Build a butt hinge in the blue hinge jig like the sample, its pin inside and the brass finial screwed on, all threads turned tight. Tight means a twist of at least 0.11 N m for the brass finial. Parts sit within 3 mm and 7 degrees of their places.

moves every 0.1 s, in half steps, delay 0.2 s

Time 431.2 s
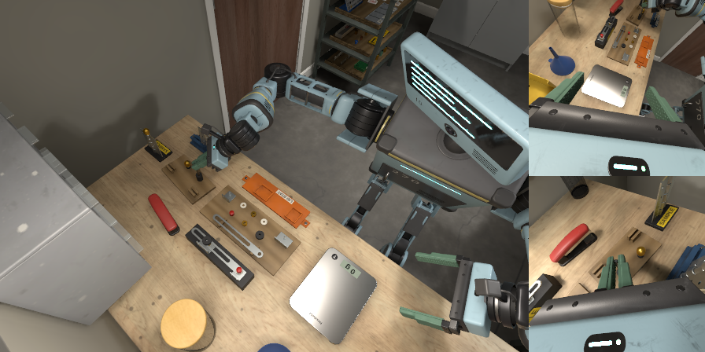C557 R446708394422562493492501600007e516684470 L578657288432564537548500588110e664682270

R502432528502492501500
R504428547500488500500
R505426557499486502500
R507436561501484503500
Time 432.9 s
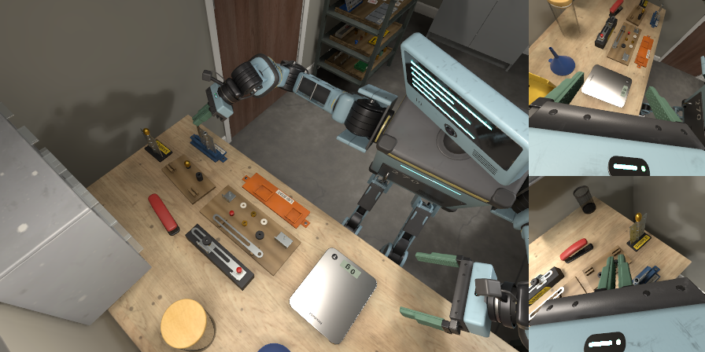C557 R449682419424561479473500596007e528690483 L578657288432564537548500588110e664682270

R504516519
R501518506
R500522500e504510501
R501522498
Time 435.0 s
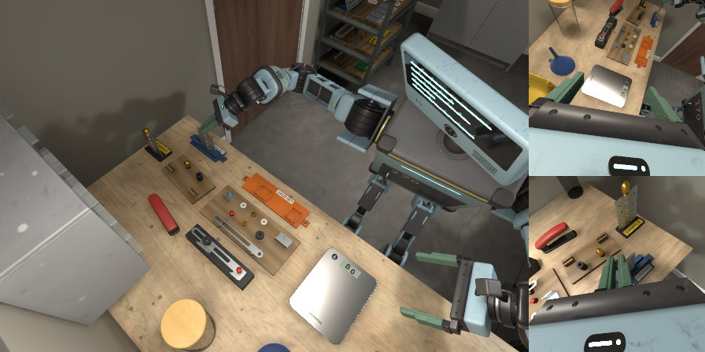C557 R451702426424561480474499596007e540698490 L578657288432564536548500588110e664682270

hold
hold
hold
hold
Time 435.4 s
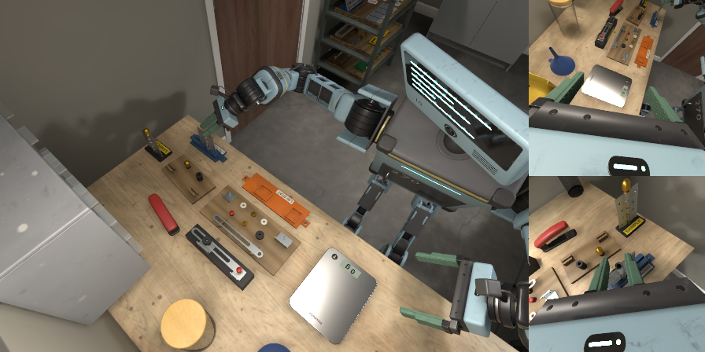C557 R451703426424561479473499596028e540699490 L578657288432564537548500588110e664682270

hold
hold
R500496500e503476507 L500496500
R500486500498500499500e508436517 L502482501e507478500
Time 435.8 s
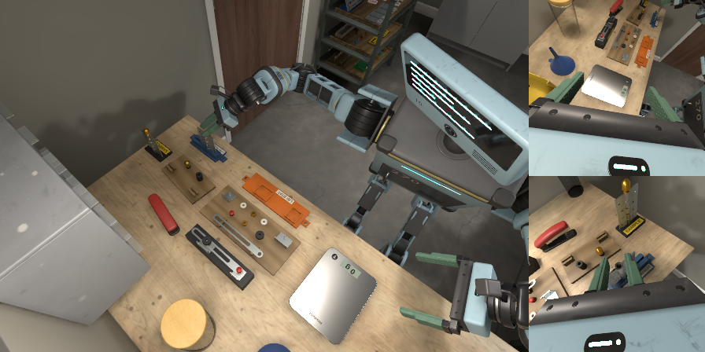C557 R451703426424561479473499596028e540699490 L578657288432564537548500588110e664682270

R503470499e511402520 L502466504499500502500e513458502
R503456499e510388517 L502452504e514444505
R501448498e508388513 L501444503e510436507
R500450500e506406509 L500448500498500499500e507440507
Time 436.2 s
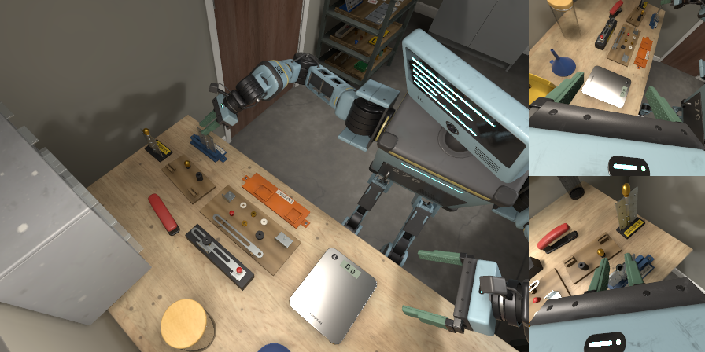C557 R451699426424561479473500596028e542686493 L578653289432564536548501588110e665677271

R500460500497500501500e503432507 L502458501e507452507
R500460500e503434507 L502458501e509452508
R502458501e501432506 L500456500e510450510
R502462501e499436504 L500460500e509454511
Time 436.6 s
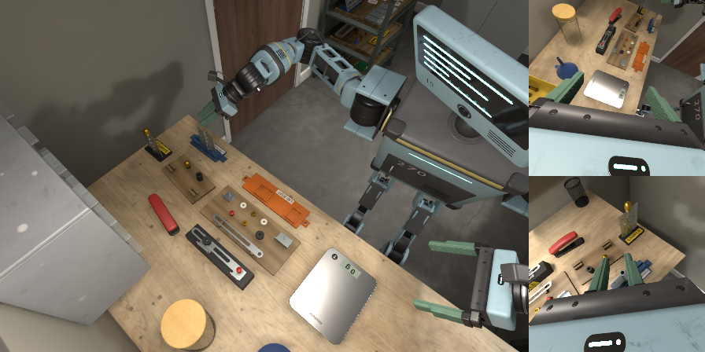C557 R451688426423561478473501596028e543666495 L578642289432564536548502588110e667665272

R500466500e498440506 L500466500499500502500e511458512
R500464500e497434505 L500464500e513452516
R500464500501500498500e495430504 L498466499501500498500e514450519
R500476500e492434502 L498480496e514456519
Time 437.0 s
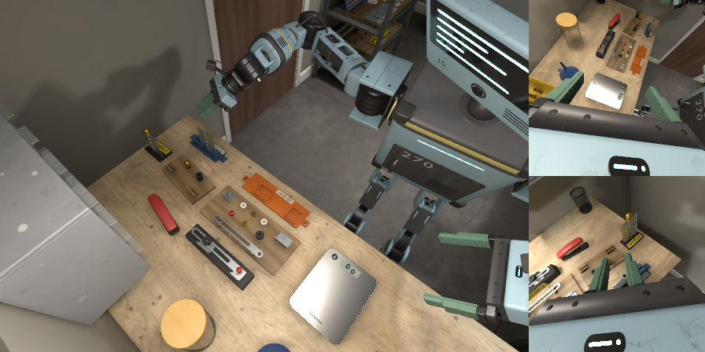C557 R451679426423560478473501596028e543652497 L578632289432564535548502588110e669654275

R498496499504500498500e493448500 L495500494504500498500e510478514
R499506497e495470497 L497508493
L498510496
hold
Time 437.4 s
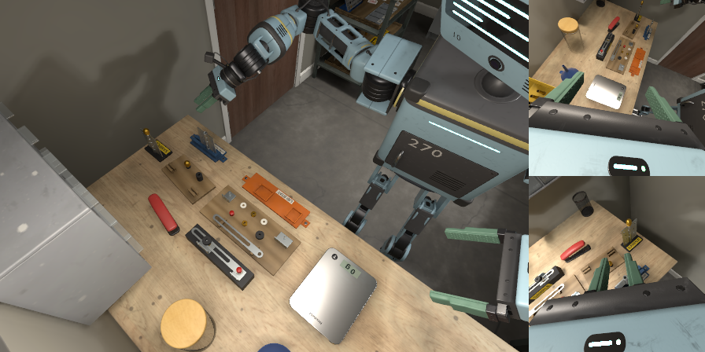C557 R451673426424561479473500596028e541638497 L578627289432564536548501588110e672645279

hold
hold
R496510495504498491512
R491524489508496478500
